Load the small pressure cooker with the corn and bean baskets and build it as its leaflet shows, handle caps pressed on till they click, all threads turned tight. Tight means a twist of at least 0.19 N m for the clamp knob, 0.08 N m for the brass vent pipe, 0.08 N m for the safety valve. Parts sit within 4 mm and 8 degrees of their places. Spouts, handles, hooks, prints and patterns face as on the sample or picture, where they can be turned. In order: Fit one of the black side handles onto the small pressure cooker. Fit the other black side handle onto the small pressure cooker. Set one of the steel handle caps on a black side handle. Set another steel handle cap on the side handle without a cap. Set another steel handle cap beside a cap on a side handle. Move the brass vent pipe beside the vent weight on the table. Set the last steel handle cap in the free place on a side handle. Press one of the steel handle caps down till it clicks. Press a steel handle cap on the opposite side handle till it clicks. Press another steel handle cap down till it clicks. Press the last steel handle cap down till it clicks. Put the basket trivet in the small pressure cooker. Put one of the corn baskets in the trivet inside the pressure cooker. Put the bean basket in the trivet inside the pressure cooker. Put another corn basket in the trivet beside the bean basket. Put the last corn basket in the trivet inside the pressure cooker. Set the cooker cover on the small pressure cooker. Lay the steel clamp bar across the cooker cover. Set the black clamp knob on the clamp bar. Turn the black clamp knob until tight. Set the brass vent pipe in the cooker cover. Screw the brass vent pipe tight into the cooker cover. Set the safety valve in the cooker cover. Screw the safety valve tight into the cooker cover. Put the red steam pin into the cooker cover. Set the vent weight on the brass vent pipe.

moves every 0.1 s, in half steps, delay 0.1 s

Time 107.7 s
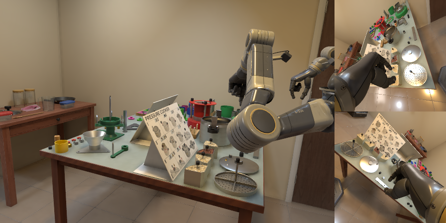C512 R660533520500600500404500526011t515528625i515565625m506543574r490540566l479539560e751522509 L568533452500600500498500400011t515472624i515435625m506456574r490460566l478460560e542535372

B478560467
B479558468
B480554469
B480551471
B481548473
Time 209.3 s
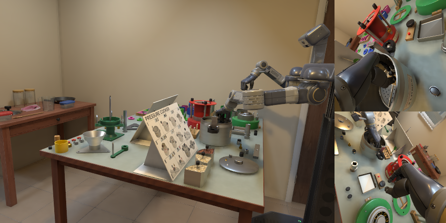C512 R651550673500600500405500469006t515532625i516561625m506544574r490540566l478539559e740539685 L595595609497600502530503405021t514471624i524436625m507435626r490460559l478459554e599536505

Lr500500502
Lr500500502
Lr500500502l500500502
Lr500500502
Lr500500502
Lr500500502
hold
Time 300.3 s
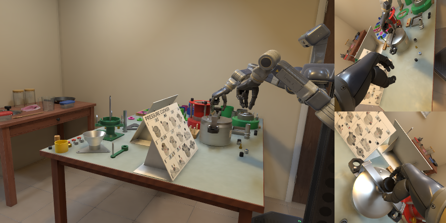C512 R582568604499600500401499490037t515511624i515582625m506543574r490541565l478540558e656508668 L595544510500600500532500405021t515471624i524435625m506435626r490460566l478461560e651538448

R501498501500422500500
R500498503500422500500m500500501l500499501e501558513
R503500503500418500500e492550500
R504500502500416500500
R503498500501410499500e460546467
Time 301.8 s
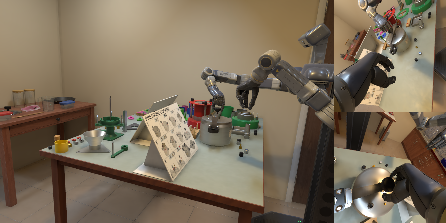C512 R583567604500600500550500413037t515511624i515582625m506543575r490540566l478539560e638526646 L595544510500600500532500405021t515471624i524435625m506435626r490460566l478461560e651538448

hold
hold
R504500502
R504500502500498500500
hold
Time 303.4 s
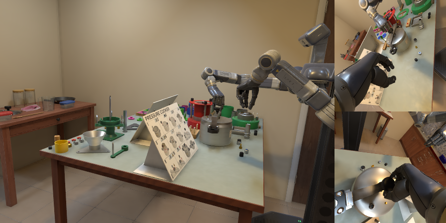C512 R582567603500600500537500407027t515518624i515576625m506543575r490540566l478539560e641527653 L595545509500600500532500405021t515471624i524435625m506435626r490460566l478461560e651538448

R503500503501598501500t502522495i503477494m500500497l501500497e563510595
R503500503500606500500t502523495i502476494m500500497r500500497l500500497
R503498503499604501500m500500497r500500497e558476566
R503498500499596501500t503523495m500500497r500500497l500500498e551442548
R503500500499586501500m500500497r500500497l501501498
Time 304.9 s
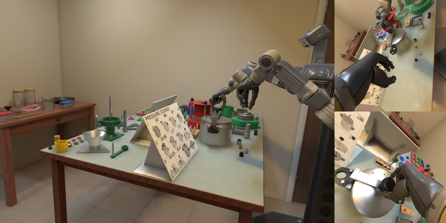C512 R582567604500600500416500554026t514518624i515574625m506544563r490542556l478542552e647505656 L595544510500600500531500405021t515471624i524435625m506435626r490460566l478461560e651538448

R504500502501610499500
R504500502501606499500e465518409
R506500500500588497500e478510422
R506500500499564499500e486504442
R504500502500534500500
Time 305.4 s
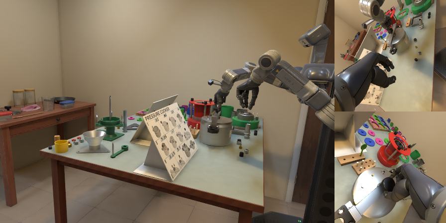C512 R582568604499600500497500600026t514518624i515574625m506545562r490543556l478542551e637507632 L595545509500600500532500405021t515471624i524435625m506435626r490460566l478461560e651538448

hold
hold
Rt503517497i502484497
R504498502499496499500t500505499i500495499
R504498502499474499500t500499500i500501500
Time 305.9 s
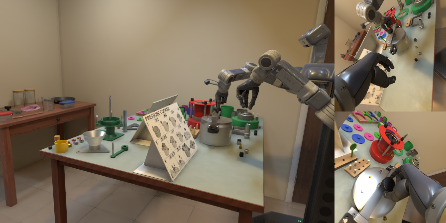C512 R583568604499600500512500599026t515518624i515574625m506545562r490543556l478542551e636507629 L595544509500600500532500405021t515471624i524435625m506435626r490460566l478461560e651538448

R501500501500450500500t499498500i500502500e513478531
R501498501500424500500t499497500i500503500
R504498502500402500500t499496500i500504500m500500501e532466571
R504500502500392500500t500495500i501505500m500499505r500499502l500499501e539482587
R504500502500392500500m500499506r500498506l500498503
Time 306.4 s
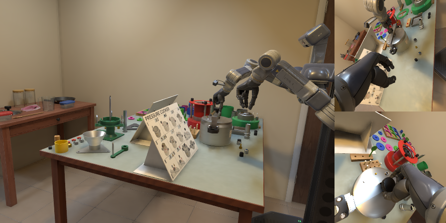C512 R582568604500600500456500590032t515515624i514578625m506545562r490543556l478542551e641501641 L595544509500600500532500405021t515471624i524435625m506435626r490460566l478461560e651538448

R503498500499392501500t500498500m500500506r500498504l500498505
R501498499499394501500i500501500m500500506r500498507l501497505
R503498500500400500500t500501500m500500505l501499505
R501498501500408500500m500499504r500499505l501499504e541538566
R501498501497414500500r500500502l501500502
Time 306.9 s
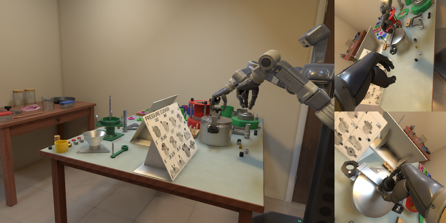C512 R583568604500600501400500510037t515511624i515582625m506544572r490540563l478539557e654504665 L595544510500600500531500405021t515471624i524435625m506435626r490460566l478461560e651538448

R501500501497420500500r500500501l500500502e522550537
R501500501500422500500m500500501l500500501
R501498501500420500500
R503500503500420500500e487556498
R504500502500418500500
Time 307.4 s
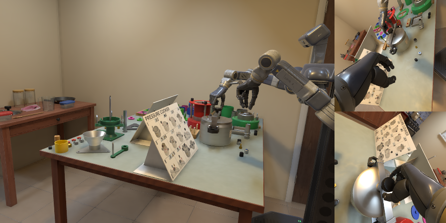C512 R582567604501600500423501437036t515512624i515582625m506544574r490540566l478539560e659519674 L595544509500600500532500405021t515471624i524435625m506435626r490460566l478461560e651538448

R503500500500408500500e460546464
R503500500500398500500
R503500500500394503500e435508421 Le497500500
R503500500500396503500
R503498500501412501500
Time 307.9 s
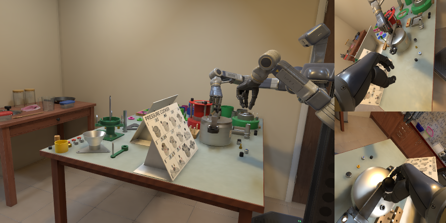C512 R583568604500600500502500400036t515512624i515582625m506544574r490540566l478539560e647528662 L595545510500600500532500405021t515471624i524435625m506435626r490460566l478461560e651538448

R504496502501434501500
R506498503501464501500
hold
hold
hold
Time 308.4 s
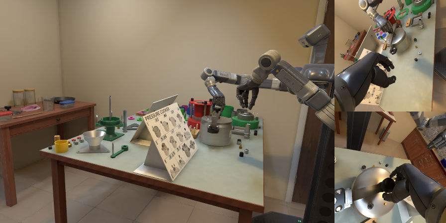C512 R583568603500600499550500413036t515512624i515582625m506544574r490540566l478539560e638526646 L595545509500600500532500405021t515471624i524435625m506435626r490460566l478461560e651538448

hold
hold
Rt500505500i500495500
R503498503500502500500
Ri500495500
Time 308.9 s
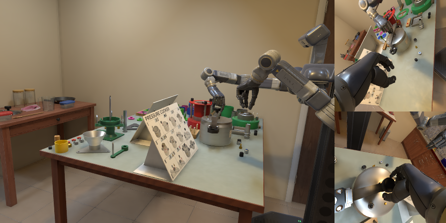C512 R583568604500600500550500413035t515513624i515581625m506544574r490540566l478539560e638526646 L595545509500600500532500405021t515471624i524435625m506435626r490460566l478461560e651538448

R504498502500502500500t500504500i500495500
R503500500t500504500i500495500
R503500500500506500500t501500500i500499500
R503500500500524500500t501508499i501492499m500500499r500500499l500500499e512500527
R503500503500548500500t501517497i501484497m500500497r500500497l501500497
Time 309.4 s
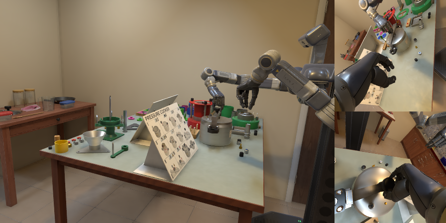C512 R583568604500600500547500412028t515517625i515576626m506544574r490540566l478539560e638526647 L595545509500600500532500405021t515471624i524435625m506435626r490460566l478461560e651538448

R503500503500576500500t502524495i502478495
R503500503499598501500m500500497r500500497l501501497e562510593
R503498503499604501500t503524495i503476494m500500497r500500497l501501497
R503498503499604501500m500500497e561468566
R501498501499596501500m500500497r500500497l500500498e548442545
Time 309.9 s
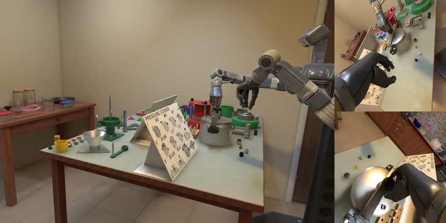C512 R582568604500600500466501406026t514519624i515575625m506544570r490540561l479540555e655525671 L595544510500600500532500405021t515471624i524435625m506435626r490460566l478461560e651538448

R501498501500586500500m500500497r500500497l500500498
R501500501500580500500e518424502
R501500501499578501500t503519496i501481496m500500497r500501498l500501498
R501500501499576501500t502512498i500488498m500500497
R503500500500578500500t502511498i500489498r500501499e482472473
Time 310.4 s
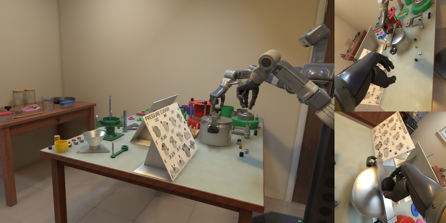C512 R582568604500600500412500452026t514518624i516574625m506544566r490540558l479540553e660508673 L595544509500600500532500405021t515471624i524435625m506435626r490460566l478461560e651537448

R501500501500584500500m500501498r499501499l500501499e465508470
R501500501499590501500t502513498i501486498
R503500503500600500500t503516497i502484497r499501499
R501500501500606500500t503519496i503482496r500502499e444486415
R501500501500608500500t502521496i503480496
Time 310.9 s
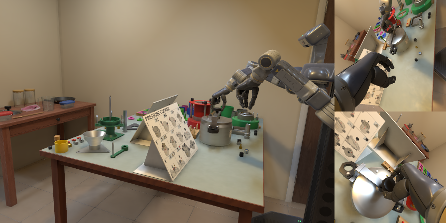C512 R582568604500600500409500542027t515518624i515574625m506545563r490542556l478542551e648503656 L595544510500600500532500405021t515471624i524435625m506435626r490460566l478461560e651537448

R501500501500610500500t503524495i503478495e448508405
R504500502500610500500t503525494i502477494e455510404
R504500502500606500500t504525494i502478494
R503500500499590499500e473524426
R504500502499568499500e484510440
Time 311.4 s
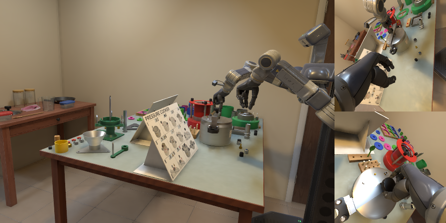C512 R582568604500600500479500598026t514518624i515574626m506545563r490543556l478542551e638506637 L595545509500600500532500405021t515471624i524435625m506435626r490460566l478461560e651537448

R504500502500538500500
R504498502500514500500t504522496i502480495
Rt504514498i501487498m500500499
Rt503511498i500490498
R503500500t502510498i500491498
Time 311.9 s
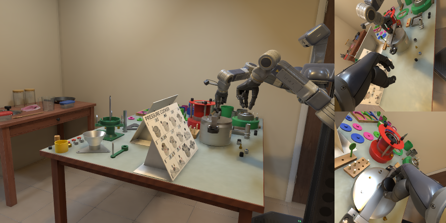C512 R582568604500600500512500599027t515518624i515574626m506545563r490543556l478542551e636507629 L595544510500600500532500405021t515471624i524435625m506435626r490460566l478461560e651537448

Rt500504500i500496500m500500501
R501498501500496500500t499500500i501500500m500500501
R501498501500476500500t499498500i501501500e507486513
R501500501499452501500t500497500i501502500
R504500502499424501500t499496500i500503500e523468553
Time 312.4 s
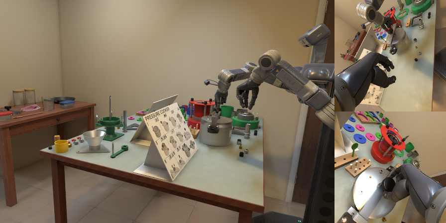C512 R582568604500600500504500600029t515516624i515576626m506545563r490543556l478542551e637506630 L595545509500600500532500405021t515471624i524435625m506435626r490460566l478461560e651537448

R504498502500402500500t500495500i500506500m500499504r500500503l500499503
R504498502500394500500i500504500m500500506r500499504
R503498500500394500500t500498500m500500506r500498507l501498506e540502594
R503498500500392500500m500500506
R503500500499394501500m500499505r500500503l500500503e552516592
